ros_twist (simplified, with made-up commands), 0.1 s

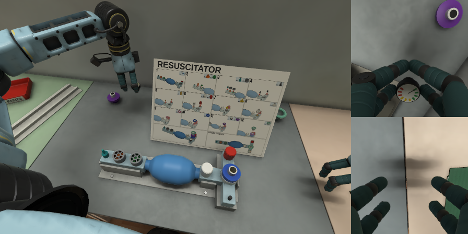R 439 -301 75, 0 0 -100, 24 -97 0, 54, tips 19 -35 131, 19 35 131, -19 34 131, -19 -35 131. L 483 376 132, 1 0 -100, 77 64 1, 0, tips 19 6 130, 19 -7 131, -19 -25 131, -19 21 131. Base. Camera 123 32 527, 58 27 -77, 42 -91 0

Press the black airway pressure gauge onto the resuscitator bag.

right_twist: {linear: {x: 0.000, y: 0.000, z: 0.000}, angular: {x: 0.00, y: 0.00, z: 0.00}}
right_gripper: {position: 0.054}
right_thumb: {thumb_x: 0.000, thumb_y: 0.000, thumb_z: 0.000}
right_index: {index_x: 0.000, index_y: 0.000, index_z: 0.000}
right_middle: {middle_x: 0.000, middle_y: 0.000, middle_z: 0.000}
right_ring: {ring_x: 0.000, ring_y: 0.000, ring_z: 0.000}
left_twist: {linear: {x: -0.120, y: -0.101, z: 0.067}, angular: {x: -0.08, y: -0.02, z: -1.64}}
left_gripper: {position: 0.000}
left_thumb: {thumb_x: 0.000, thumb_y: 0.000, thumb_z: 0.000}
left_index: {index_x: 0.000, index_y: 0.000, index_z: 0.000}
left_middle: {middle_x: 0.000, middle_y: 0.000, middle_z: 0.000}
left_ring: {ring_x: 0.000, ring_y: 0.000, ring_z: 0.000}
cmd_vel: {linear: {x: 0.000, y: 0.000}, angular: {z: 0.00}}
